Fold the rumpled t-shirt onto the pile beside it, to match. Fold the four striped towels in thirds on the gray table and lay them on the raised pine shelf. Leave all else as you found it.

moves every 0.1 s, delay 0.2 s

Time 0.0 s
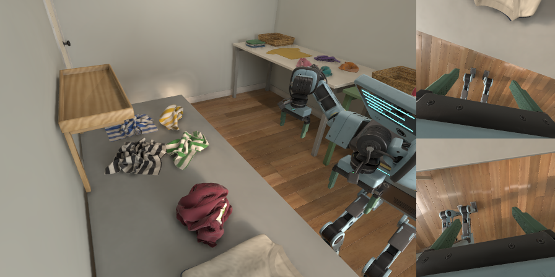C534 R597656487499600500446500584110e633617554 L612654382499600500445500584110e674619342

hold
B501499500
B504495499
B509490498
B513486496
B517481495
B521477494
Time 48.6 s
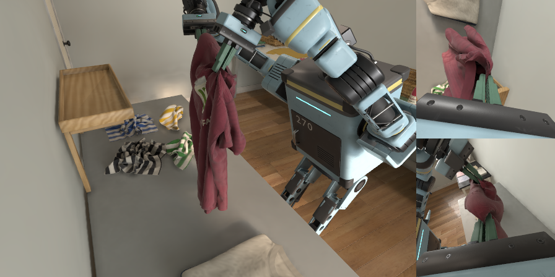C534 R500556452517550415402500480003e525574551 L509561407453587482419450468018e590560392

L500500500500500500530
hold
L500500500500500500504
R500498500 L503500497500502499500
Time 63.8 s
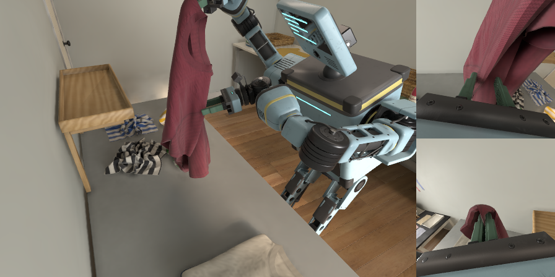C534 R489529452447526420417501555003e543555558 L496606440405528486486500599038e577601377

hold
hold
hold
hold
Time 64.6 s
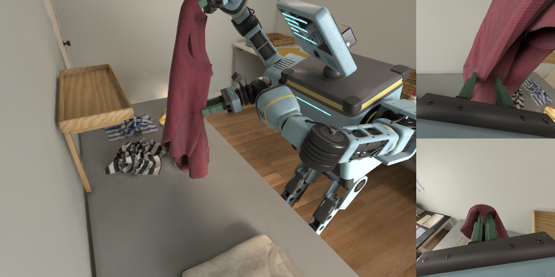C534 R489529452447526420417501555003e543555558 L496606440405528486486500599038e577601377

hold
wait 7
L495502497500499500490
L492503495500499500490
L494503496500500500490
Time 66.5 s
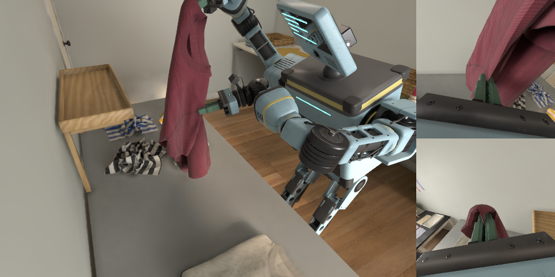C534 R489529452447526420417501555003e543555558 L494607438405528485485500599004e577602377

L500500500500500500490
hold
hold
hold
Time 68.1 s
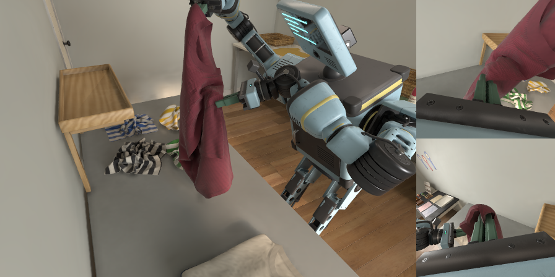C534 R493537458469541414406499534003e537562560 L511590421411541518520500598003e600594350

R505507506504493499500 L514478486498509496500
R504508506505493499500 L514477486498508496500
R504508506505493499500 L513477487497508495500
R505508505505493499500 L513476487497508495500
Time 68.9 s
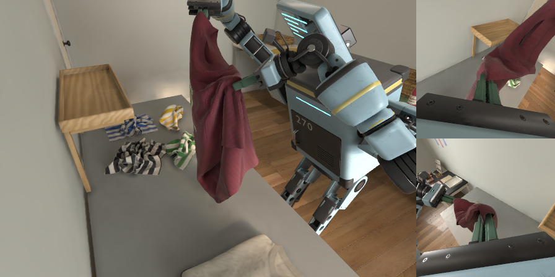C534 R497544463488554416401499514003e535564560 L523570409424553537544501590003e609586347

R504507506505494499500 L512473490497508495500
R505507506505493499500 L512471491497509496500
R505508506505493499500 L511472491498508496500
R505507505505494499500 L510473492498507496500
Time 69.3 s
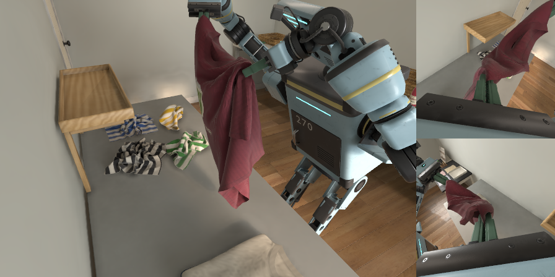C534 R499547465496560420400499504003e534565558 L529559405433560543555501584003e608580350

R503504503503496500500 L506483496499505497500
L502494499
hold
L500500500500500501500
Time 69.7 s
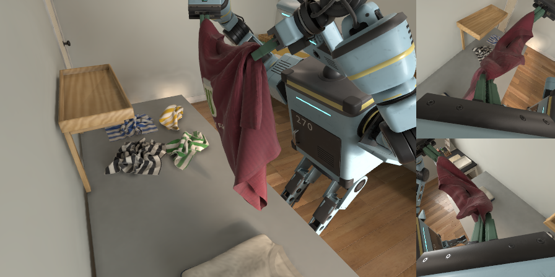C534 R500550467502564423400500497003e533565558 L532550402440564548562499578003e607575354

hold
hold
hold
hold
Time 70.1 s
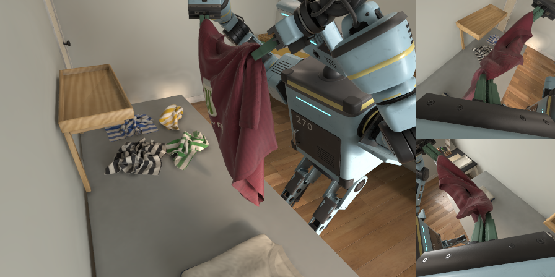C534 R500550467502564423400500497003e533565558 L532550402440564548562500578003e607575354

hold
hold
hold
hold
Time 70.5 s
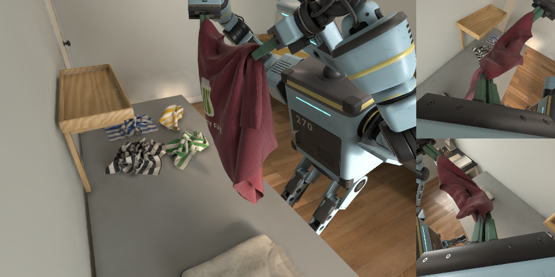C534 R500550467502564423400500497003e533565558 L532550402440564548562500578003e607575354

hold
hold
hold
hold
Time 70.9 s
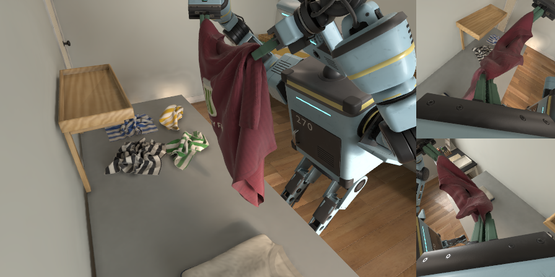C534 R500550467502564423400500497003e533565558 L532550402440564548562500578003e607575354

hold
hold
hold
hold
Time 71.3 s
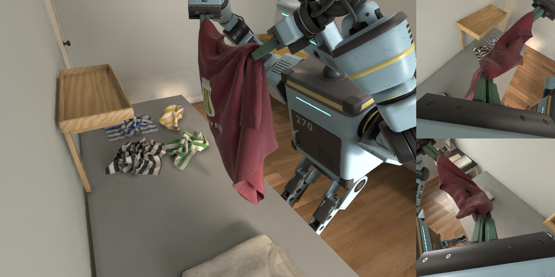C534 R500550467502564423400500497003e533565558 L532550402440564548562500578003e607575354

hold
hold
hold
hold
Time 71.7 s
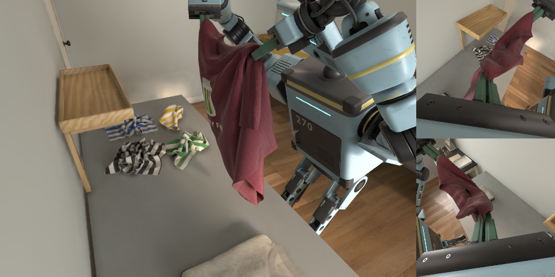C534 R500550467502564423400500497003e533565558 L532550402440564548562500578003e607575354

hold
hold
hold
hold
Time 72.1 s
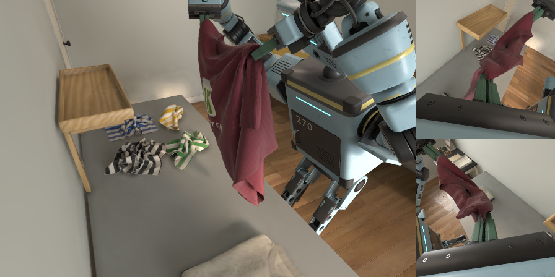C534 R500550467502564423400500497003e533565558 L532550402440564548562500578003e607575354

hold
L502499496500502500509
L504499492500503500500
L505500490500504500509
L505500490500504500500
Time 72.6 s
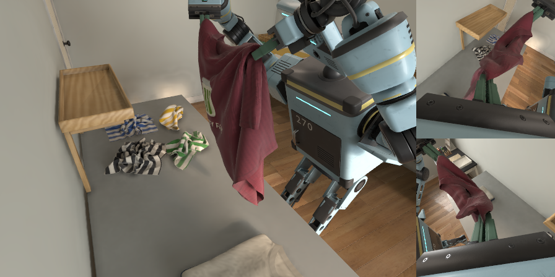C534 R500550467502564423400500497003e533565558 L533550402441564549564500577004e607576353

L505499490500504500500
L505499491500504500500
L505500491500504500500
L505500490500504500500e504500497
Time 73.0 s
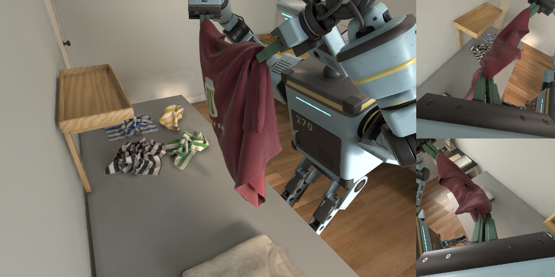C534 R500550467502564423400500497003e533565558 L535550397444564552568500573005e608577352

L505499490500504500500
L506499490500504500500
L506500491500504500500
L505500492500503500500
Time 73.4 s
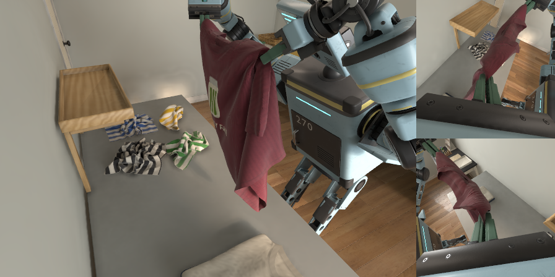C534 R500550467502564423400500497003e533565558 L537550393447564555572500569005e609577351

L503500495
L501499498
hold
hold
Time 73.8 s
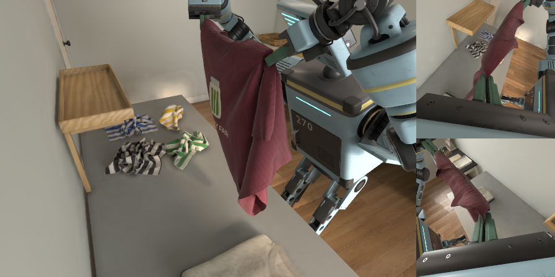C534 R500550467502564423400500497003e533565557 L539550391449564557575500566004e610578350

hold
hold
hold
hold
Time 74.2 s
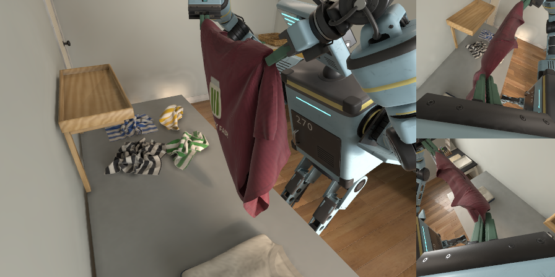C534 R500550467502564423400500497003e533565557 L539550391449564557575500567004e610578350

L502500496500501500500
L503500493500502500500
L503500492500502500500
L503500492500502500500
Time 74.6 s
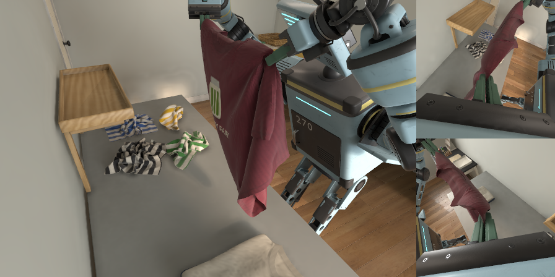C534 R500550467502564423400500497003e533565558 L539550390450564558575500566004e610578350

L503500492500502500500
L503500492500502500500
L503500492500502499500
L503500492499502499500
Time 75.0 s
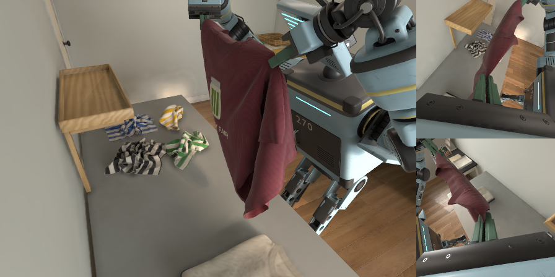C534 R500550467502564423400500497003e533565557 L540550387451564559577500563004e610578350

L503499492499502500500
L504499492500502500500
L504500491500502500500
L503500493500502500497
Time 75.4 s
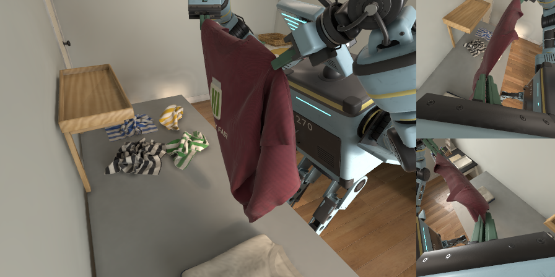C534 R500550467502564423400500497003e533565558 L542550384454565561579500561004e610578350

hold
hold
L500500501
hold
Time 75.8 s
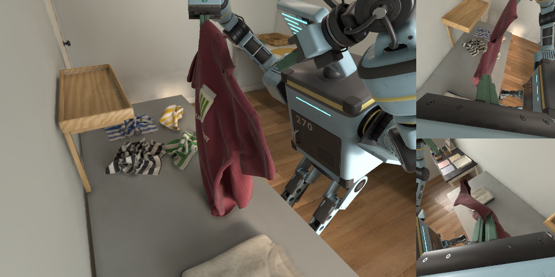C534 R500550467502564423400500497003e533565557 L543550381455564562581500559000e611578350

hold
hold
R500500500
hold
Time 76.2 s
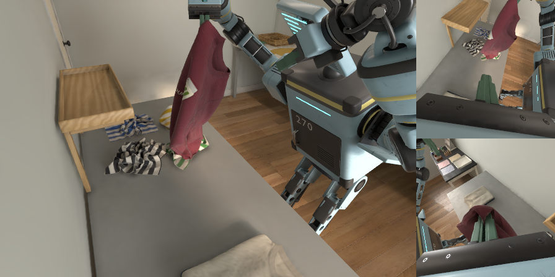C534 R500550467502564423400499497003e533565557 L543550381455564562581500559000e611578350

hold
hold
hold
hold
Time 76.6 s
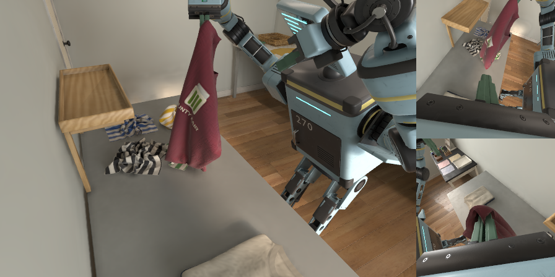C534 R500550467502564423400500497003e533565558 L543550381455564562581500559000e611578350

hold
hold
hold
hold
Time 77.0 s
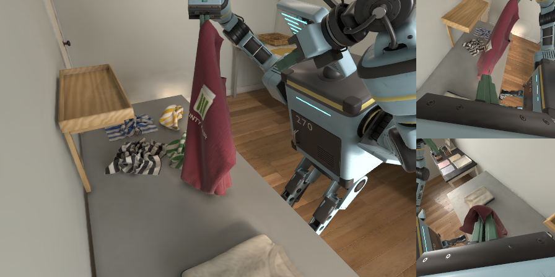C534 R500550467502564423400500497003e533565558 L543550381455564562581500559000e611578350

hold
R498496497498503501500 L497509510501496502510
R496492494496506501500 L495518520502492504509
R496490493494507501500 L495522523503491504500
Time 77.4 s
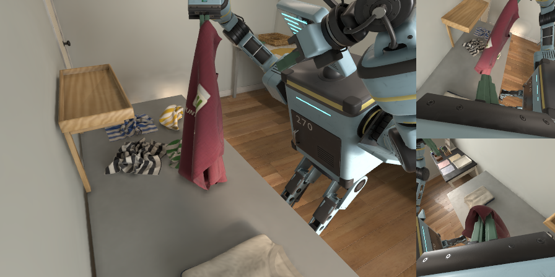C534 R500550467502564423400499498003e534564558 L543550382454564562580500560000e611580348

R496491493494507502500 L495520522503491504503
R495491494494507502500 L494521523503491504500
R495491494494508502500 L493521523503491504507
R495491493495508502500 L494521523503491504500
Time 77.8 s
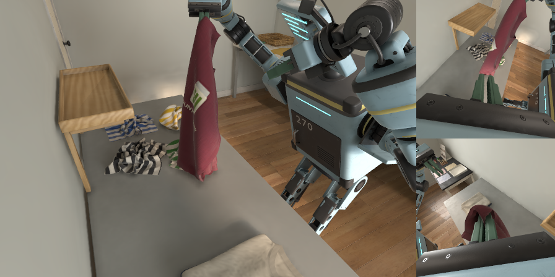C534 R498546464492558419400497508003e535564559 L540559392442559557571502570008e615589343

R495491493495508501500 L494521523503490505510e508511493
R496491493495507501500 L494521523503491505500e506508495
R496491494495507502500 L495521522503491504504
R495491494495508502500 L495520522503491504500
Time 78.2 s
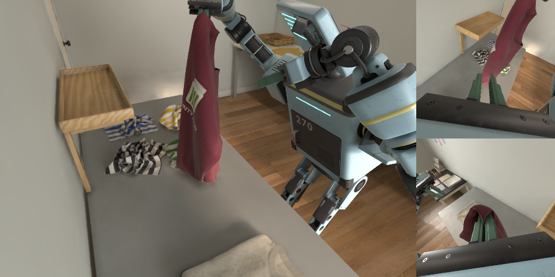C534 R496542461482551416402497520003e536563560 L537568402431552550560504580018e617594340

R495491494494508502500 L494520522502491504503
R495491494494508502500 L494521522502491504500
R495491494494507502500 L494521523503490504504
R495491494495507502500 L494521523503490504500
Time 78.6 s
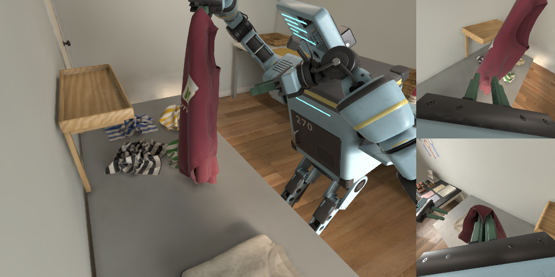C534 R494538458471544415405496531003e538561560 L534577411421546541548504587025e616596340

R496491494495508502500 L495521522503491504504
R496491494495508501500 L495521522503491504500
R496491494494507501500 L494521522503490504503
R495490494494507502500 L494521522502490504500
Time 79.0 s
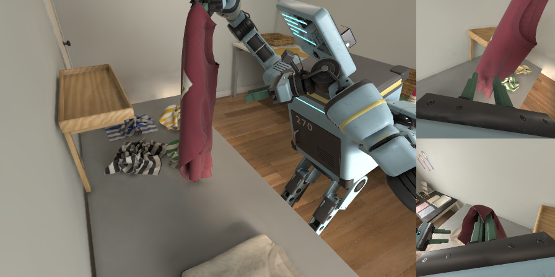C534 R492535455461537416409497541003e540559560 L531586421414539531535503593033e610598343

R494491495495508502500 L494521522502491504504
R496491495495508502500 L495521522503491504500
R497492495495507502500 L496519520503491504500
R497494497 L498511513502494503500
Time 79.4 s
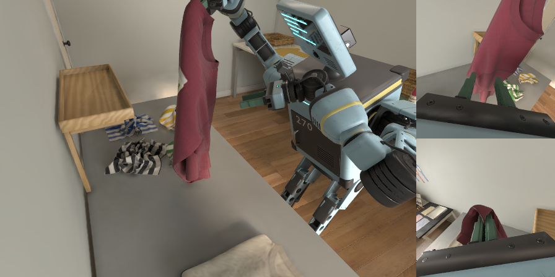C534 R490531453451529418414499551003e542556559 L528595430408533520522501598040e599601350

L499504505
hold
hold
hold
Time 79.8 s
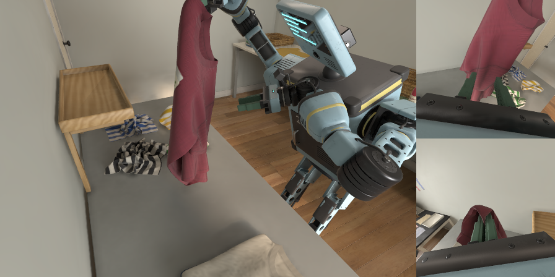C534 R489529452447526419417500555003e543555558 L528600435405529514515500599040e594602354

hold
R500500500
hold
hold
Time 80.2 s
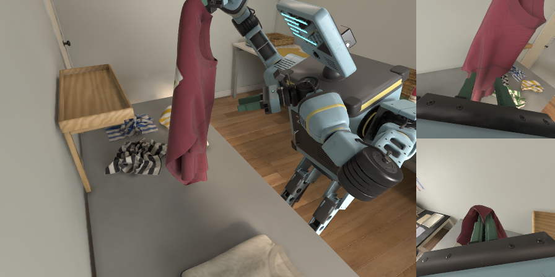C534 R489529452447526419417500555003e543555558 L528600435405529514515500599040e594602354

hold
hold
hold
hold
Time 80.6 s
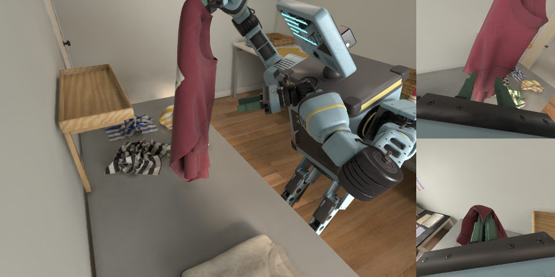C534 R489529452447526419417500555003e543555558 L528600435405529514515500599040e594602354

hold
hold
hold
hold
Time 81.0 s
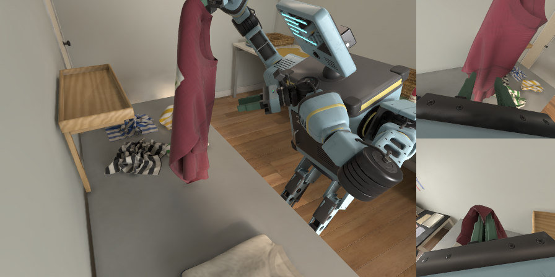C534 R489529452447526419416500555003e543555558 L528600435405529514515500599040e594602354

hold
hold
hold
hold
